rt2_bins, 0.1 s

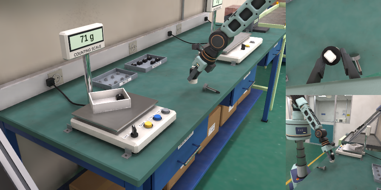R 797 66 67, 49 21 -85, 39 -92 0, 34. Camera -172 670 528, 84 -33 -43, -37 -93 -2

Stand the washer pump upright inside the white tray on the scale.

0 128 129 136 128 128 128 155
